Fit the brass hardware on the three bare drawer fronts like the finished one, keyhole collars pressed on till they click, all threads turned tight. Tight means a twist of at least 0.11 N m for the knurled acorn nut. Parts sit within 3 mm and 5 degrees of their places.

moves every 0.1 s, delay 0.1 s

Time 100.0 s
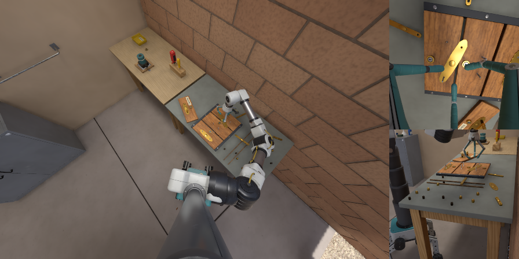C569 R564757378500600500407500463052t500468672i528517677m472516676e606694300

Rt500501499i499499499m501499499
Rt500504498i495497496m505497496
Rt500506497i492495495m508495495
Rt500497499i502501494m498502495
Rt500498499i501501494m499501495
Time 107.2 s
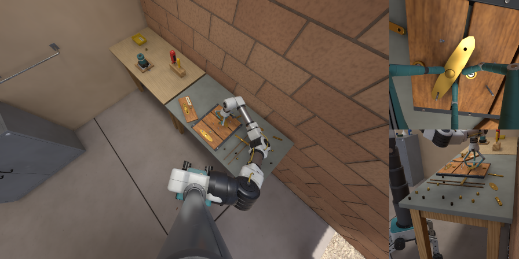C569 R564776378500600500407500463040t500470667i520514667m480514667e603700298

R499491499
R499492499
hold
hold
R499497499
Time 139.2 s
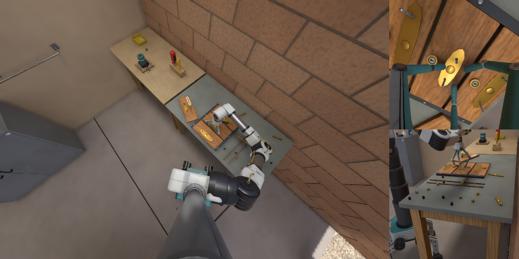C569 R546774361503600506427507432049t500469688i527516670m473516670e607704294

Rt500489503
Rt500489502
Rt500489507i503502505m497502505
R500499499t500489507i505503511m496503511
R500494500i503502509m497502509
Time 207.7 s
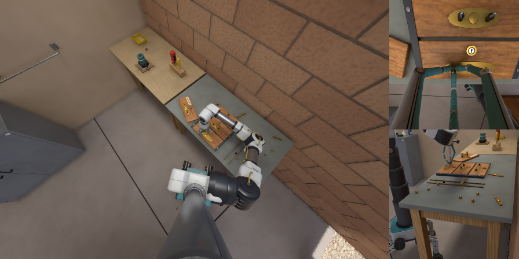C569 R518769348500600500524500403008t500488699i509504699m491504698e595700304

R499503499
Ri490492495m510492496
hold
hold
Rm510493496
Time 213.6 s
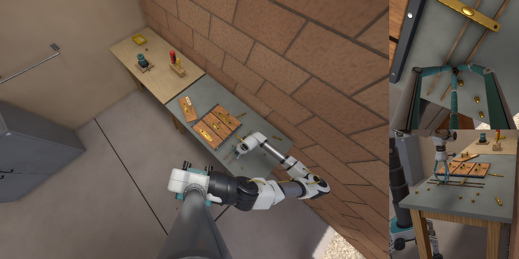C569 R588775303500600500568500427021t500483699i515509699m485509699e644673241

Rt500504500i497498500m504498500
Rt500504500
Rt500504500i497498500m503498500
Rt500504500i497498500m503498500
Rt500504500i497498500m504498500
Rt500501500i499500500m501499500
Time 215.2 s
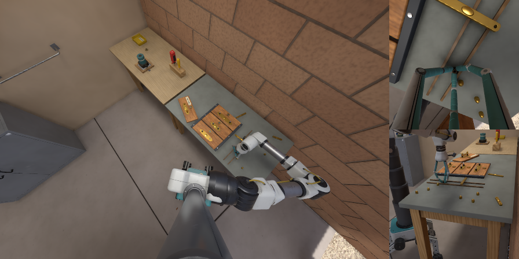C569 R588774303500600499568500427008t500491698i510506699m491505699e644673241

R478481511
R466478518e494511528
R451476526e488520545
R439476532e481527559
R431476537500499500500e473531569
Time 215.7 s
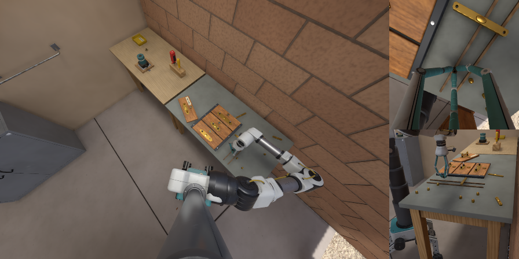C569 R575767310500600500568500427008t500491698i510506699m491505699e641678253

R427477539m514494494
R426479539
R426482539
R432486535
R439489531
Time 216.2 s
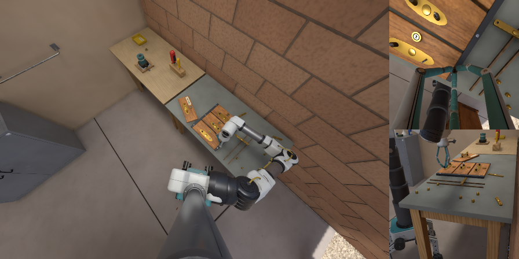C569 R551760323500600499569500427008t500491698i510506699m491506699e629688276

R451493525
R462497519
R474501512
R484502507
R492502503
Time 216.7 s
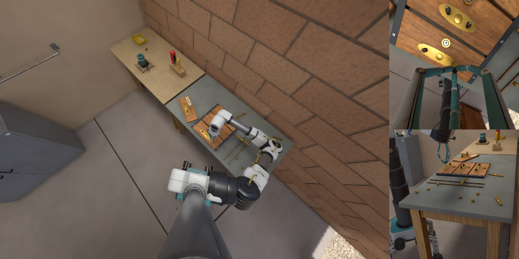C569 R535759331500600499569499427008t500491698i510506699m491506699e615693293

hold
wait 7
R498500499
R497500499500499499500
R496502499
R497504500
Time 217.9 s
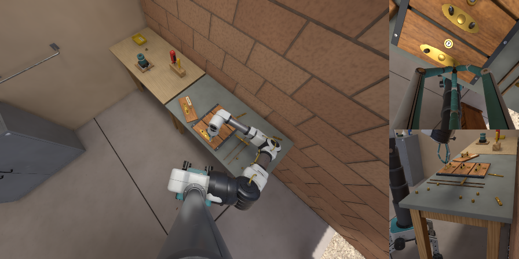C569 R534760332500600499569500428008t500491698i510506699m491506699e613694294

R498506500t500508498i486493495m513493495
R499507499
R499507499
R499507499
R498507499
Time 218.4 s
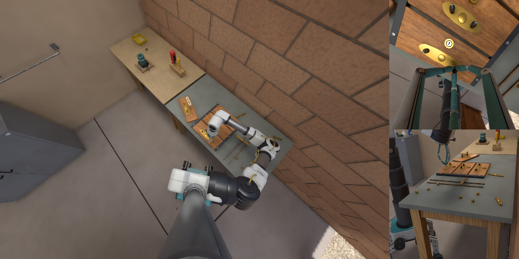C569 R534762332501600499569499428008t500490699i510506699m491505699e613695294

R498507499
R498507499
R499507499
R499507499
R499507499
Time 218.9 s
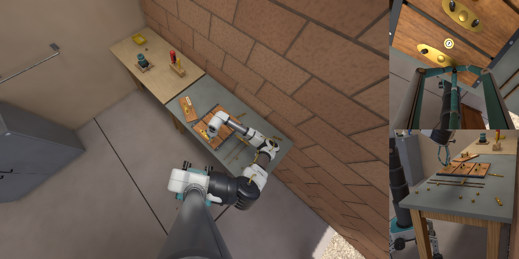C569 R534765332501600499569499428008t500490699i510506699m491505699e613696293

R499507499
R499507499
R499507500
R499505500
R499503500
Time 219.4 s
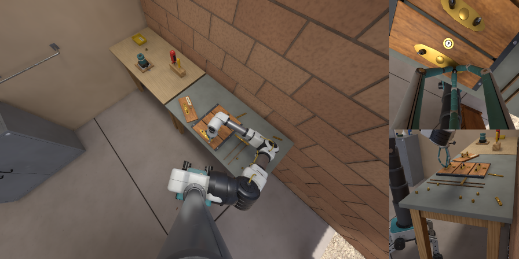C569 R534768332501600499569499428008t500490699i510506699m491505699e613697293

hold
hold
hold
Rt500506498i490495496m509496497
Rt500502499i497499499m503499499
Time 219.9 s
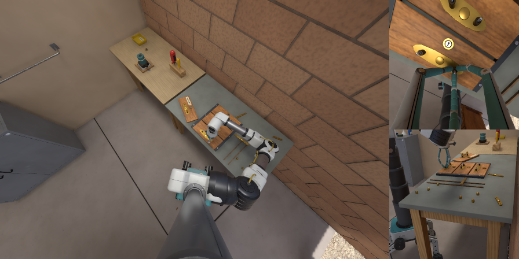C569 R534769332501600499569499428008t500490699i510506699m491506699e612697292

Rt500499500i501500500m499500500
Rt500498500i501501500m499500500
Rt500498500i502501500m499501500
Rt500498500i502501500m498501500
Rt500497500i503502500m497502500
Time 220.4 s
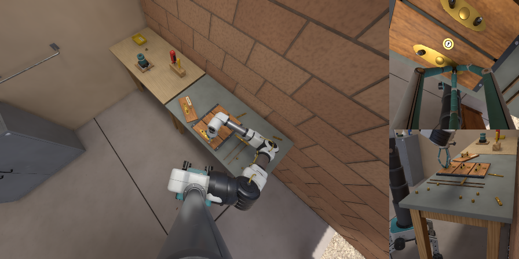C569 R534769332501600499569499428014t500487699i513507699m489507699e612697292

Rt500496500i502501500
Rm498501500
Rt500498500
hold
Rm499500500
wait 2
R498489499
R498478499
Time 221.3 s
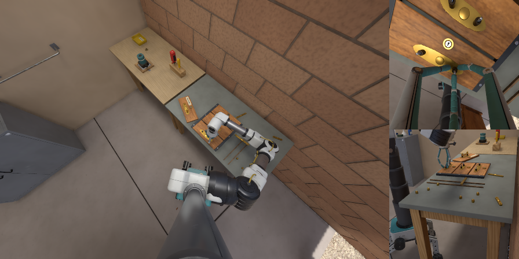C569 R534769332501600499569499428021t500483699i515508699m485508699e612697292

R498468499
R499466499
R499471499
R499479499
R499487499
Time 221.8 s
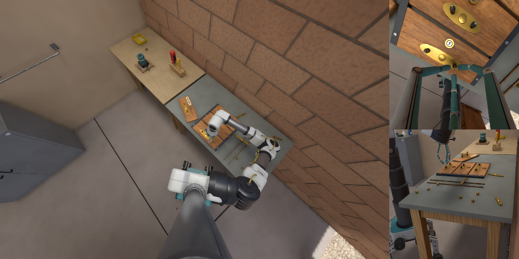C569 R534759332500600500569499428021t500483699i515508699m485508700e613693295

hold
hold
hold
hold
Rt500499500i501501500
Rt500488503i510506503m490506503
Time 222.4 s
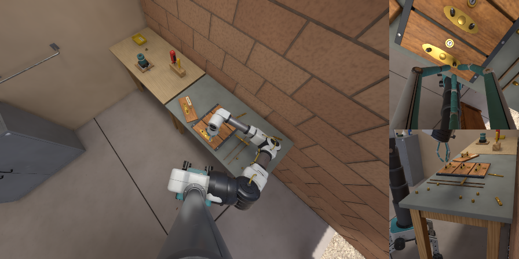C569 R534757332501600500569499428022t500483699i515508699m485508700e613692295

Rt500463506i532519506m468519506
Rt500445503i553531503m447531503
Rt500445497i554531496m446531496
Rt500460495i535520494m465520494
Rt500480496
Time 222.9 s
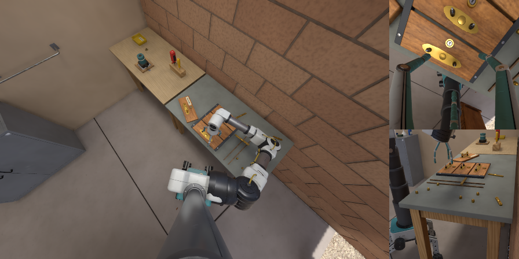C569 R534757332501600499569499428169t500411701i579546701m421546701e613692295

hold
hold
R507500500500502500500t500503500i498499500m502499500
R517500500500504500500t500508500i493496499m507496499
R532501500500507500500t500512500i491494499m510495499
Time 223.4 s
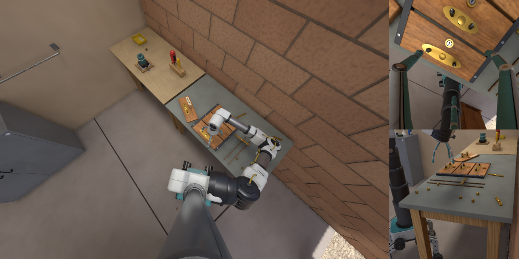C569 R535757332501600499568499427171t500408700i579546700m420546700e615692294

R546502500500510500500t500512500i491494500m509495500
R562503500501514500500t500512500i490494500m510494500
R576504500501517500500t500512500i489494500m510494500
R585505500500519500500t500512500i490495500m509494500
R589505500500520500500t500512500i489494500m510494500
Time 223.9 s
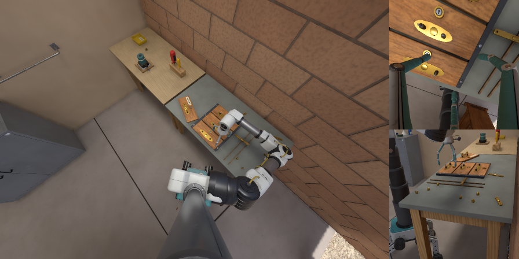C569 R558758332500600500555500416131t500430700i562536699m437536700e629687279

R590506500500520499500t500512500i489494500m510494500
R590505501500520499500t500512500i489494500m510494500
R590506500500520499500t500512500i489494500m510494500
R591506500501520499500t500512500i489494500m510494500
R590507500501520499500t500512499i490494500m510494500
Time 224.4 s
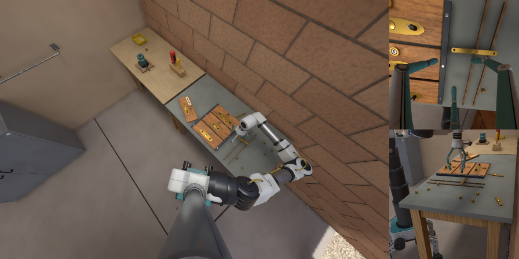C569 R589761333500600499533499406095t500448700i546527699m452528700e638680263

R591507500501520499500t500512488i490494492m510494498
R590507500500520499500t500512478i490494483m511494488
R591507500500520500500t500512472i490494473m510494479
R591507500500520500500t500511481i491494477m510494472
R591508500501520499500t500510491i491495487m509495481
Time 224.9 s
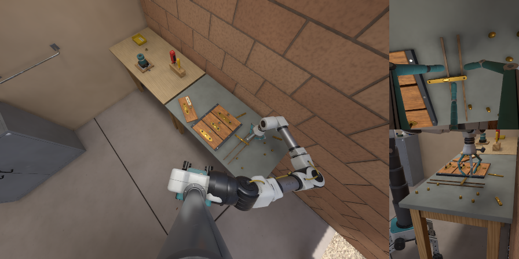C569 R627764334500600499505499400047t500472669i526515672m473515677e643673249

R590510499501520499500t500502498i498499496m508496491
R589511500501520499500t500503500i497499499m501500498
R590512500500520499500t500501500i499499499m501500499e497503513
R588513500500520499500t500504499i496497498m503498498e494507520
R580513500500519498500t500501500i498499500m502499500
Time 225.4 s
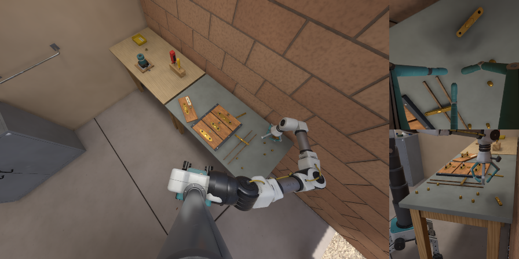C569 R658769335499600499481499402035t500477667i521512667m478513667e643673249

R569514499501516498500t500502500i498499500m502499500
R554514499501513498500t500499501i500500501m500500501
R540513499501510499500
R526511499500507499500
R514509498
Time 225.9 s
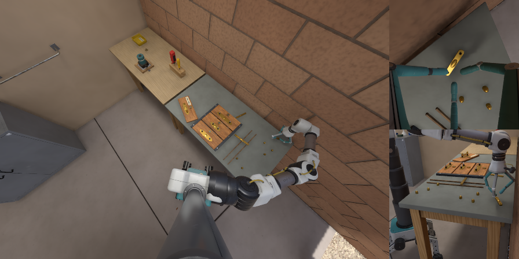C569 R683775335499600500462500408032t500478668i519511667m481511667e639678260

R505505498500502499500
hold
hold
hold
hold
hold
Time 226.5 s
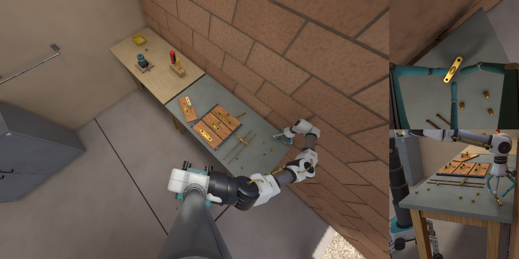C569 R684777335500600500460500408032t500478668i519511667m480511667e638678261

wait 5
R498497499
hold
hold
hold
hold
R498503499
R498509499
R498514499
R498517499
R498515499
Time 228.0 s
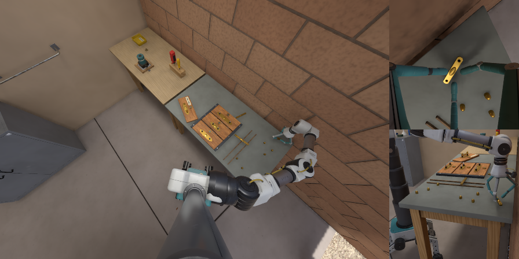C569 R684780335500600500460500408032t500478668i519511667m480511667e637680262

R499513499
R499508499
R498505499
hold
hold
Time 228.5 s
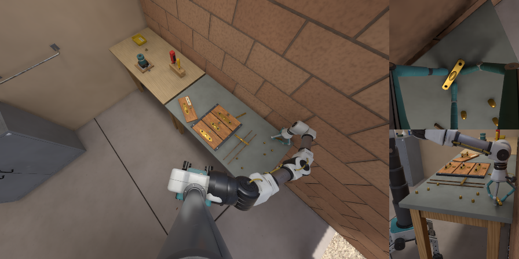C569 R685784335500600500460500408031t500479667i519511667m480511667e636682264

Rt500502501i498499500m502499500
Rt500504501i496498500m504497500
Ri496498500
Rt500504501i496498500m504497500
Rt500499501i496497500m504498500
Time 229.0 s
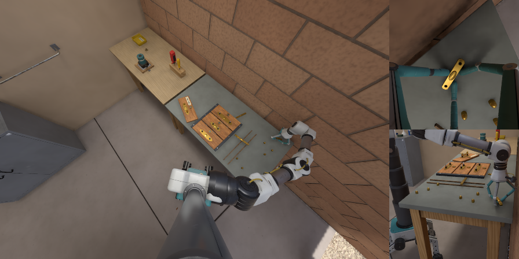C569 R685784335500600500460500408024t500482667i516509667m484509667e637682264

Ri501500500m504497500
Rt500502500i499499499m501499499
Rt500505498i496497497m503498497
Rt500508497i492495496m506496496
Rm506495496
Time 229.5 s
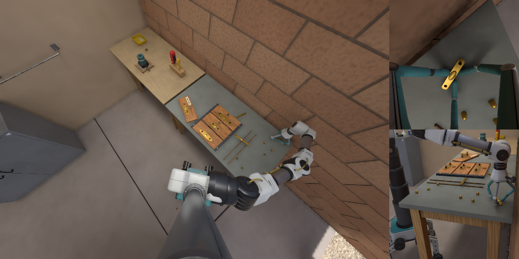C569 R685784335500600500460500408019t500483666i513508666m487508666e637682264

Ri495495497
Ri496495497m505495497
hold
Rm504495497
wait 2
R492496499
R485492500500501500500
R472488503500502500500
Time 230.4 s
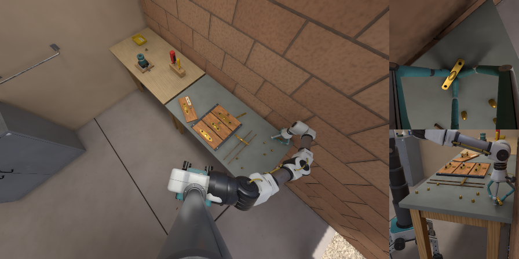C569 R683784335500600500460500408014t500483666i509508666m491508666e637682263

R459484506500504500500t500508497m502495498
R443482509500505500500
R430482513500506500500
R421482514500507500500
R417483515500507500500
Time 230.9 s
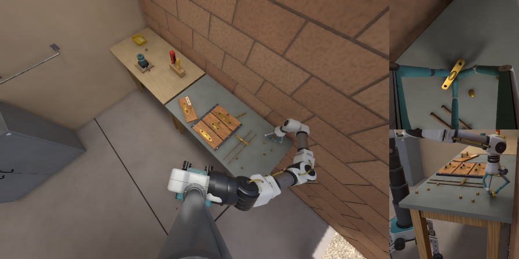C569 R663779339501600500454501411014t500483667i509508666m491508666e639679256

R416484514500507501500
R416486515500507501500t500507496i498494497m502494497
R415487515500507501500
R415488516499507501500
R416488516499507500500
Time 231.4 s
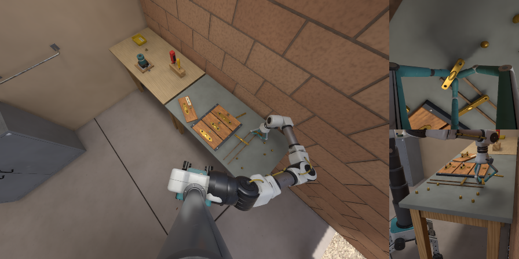C569 R632774345501600500446500416014t500483666i509508665m491508666e639679258

R416488515500507500500
R416489515500507500500
R416489515500507501500
R416490515500506501500i499494498
R416491515500506501500
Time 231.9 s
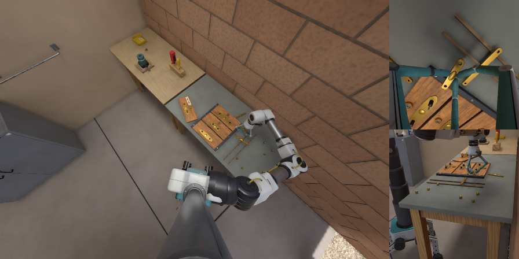C569 R600770351500600500439500421014t500483666i509508665m491508666e633685269

R416491515500507500500
R415491516500507500500
R415492516500507500500
R416493515500507500500
R423495514500506500500
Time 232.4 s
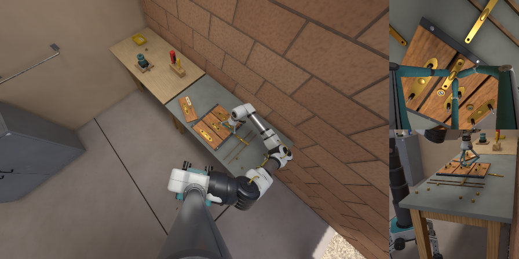C569 R569768357500600500432500427014t500483666i509508666m491508666e621691285

R433496512500505500500t500508496m501494498
R446498509500504500500
R458500507500503500500
R472501504
R482502502501502500500
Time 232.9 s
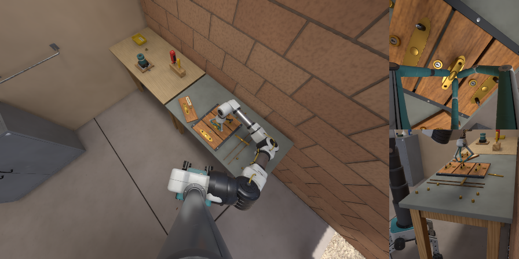C569 R549768360501600499428500431014t500483666i509508666m491508666e610695296

R490501501
hold
hold
hold
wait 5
Ri500493499m500494499
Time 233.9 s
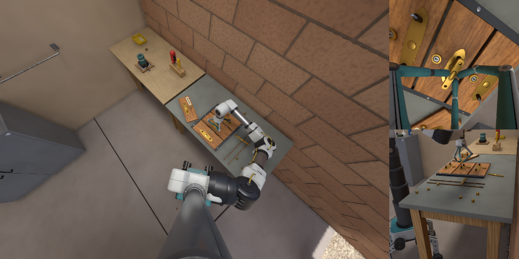C569 R547768361500600500427500431014t500483666i509508666m491508666e609696297

hold
R499499499
Rt500507497i496496496m503496496
hold
hold
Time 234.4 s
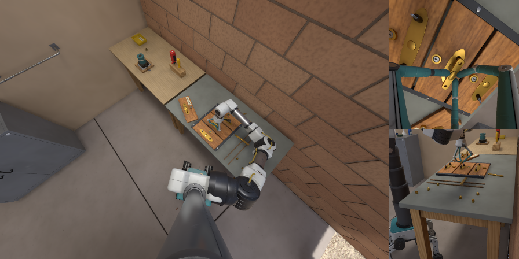C569 R547768361500600500427500431014t500483666i508508665m491508665e609696297

R499499499498500502500
R499500499497501505500i498495498m502495498
R499501499496501507500
R500503499
R500505499
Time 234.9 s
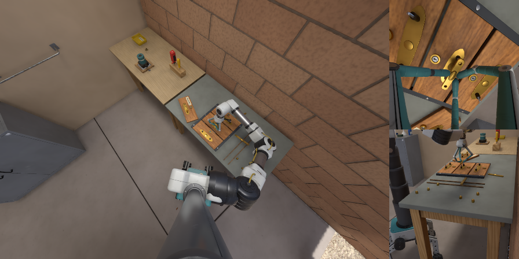C569 R547769361496600497427495432014t500483666i508508665m491508665e609696296

R499506499
R499507499
R499507499
R499507499
R499507499
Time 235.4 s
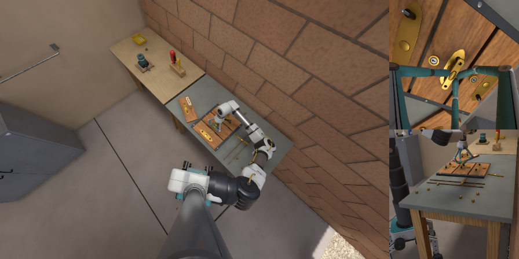C569 R547772360494600496427493432014t500483666i508508665m491508665e609698295

R498507499
R498506499
Ri499494498
R499502500i498495498
hold
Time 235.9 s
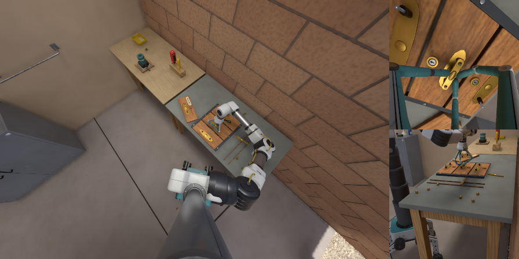C569 R547774360494600496427493432014t500483666i508508665m492508665e608699295

hold
R499499499
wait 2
Rt500504499i499497499m501497499
Rt500501500i500499500m500499500
Rt500499500i501500500m499500500
Rt500499500i502501500m498501500
Rt500498500i502501500m498501500
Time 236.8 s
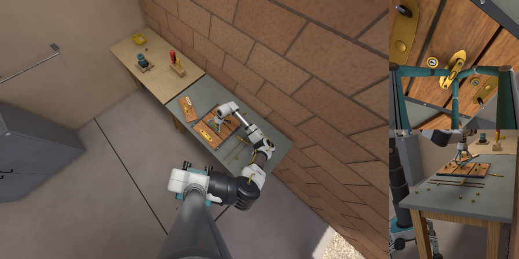C569 R547774361494600496427493432015t500482667i508508665m491508665e608699295

Rt500497500i503501500m497501500
Rt500497499i502501500m498501500
Rt500499500i505502501m496502501
Rt500501500i505501501m495501501
Rt500501501i505500501m496500501
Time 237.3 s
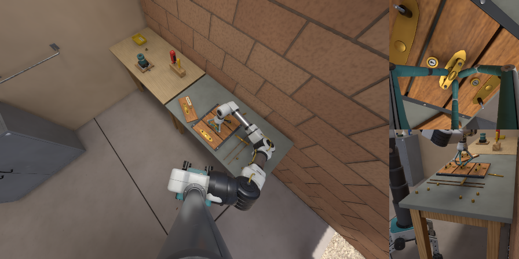C569 R547775360494600496427493432024t500479666i514511666m487511666e608699295

Ri503500501m497500501
hold
Ri501500501m499500501
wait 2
R502492501500505500500t500498500i502501500m498501500
R506486503499511499500
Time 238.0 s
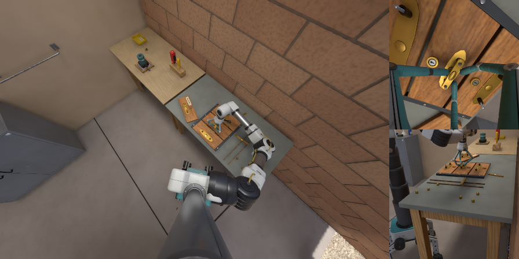C569 R547775360494600496427493432028t500480667i518511667m482511668e608699295

R517481508499521498500
R529480514499529498500
R545483522499539497500
R558487528498547497500
R566493532498553497500
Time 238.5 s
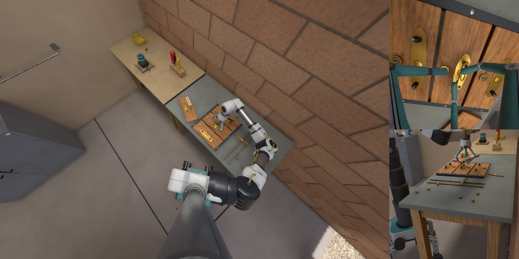C569 R559768367495600497406494465032t500478667i520512667m481512668e612696294

R571497535499556496500
R572502535499557496500
R572505535500557496500
R571509534500557496500
R570511534500556496500
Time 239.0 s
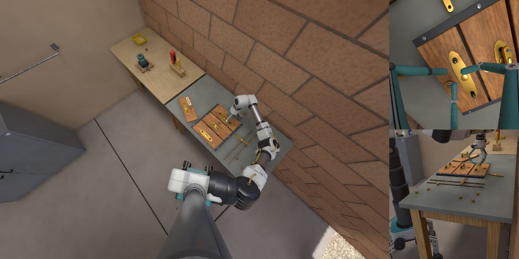C569 R586769380497600498408498538032t500478667i520512667m481512668e612692296

R564513530500552497500
R556513526501546497500
R543513520501537497500
R532512515501528497500
R520510509501519498500
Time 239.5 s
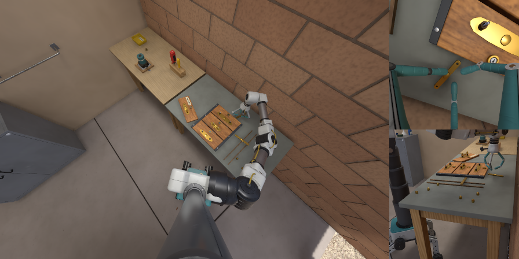C569 R607775391499600498444501583032t500478667i520512667m481512668e607689303

R512507505501512499500
R505504502
R502501500501503499500
hold
R499499499
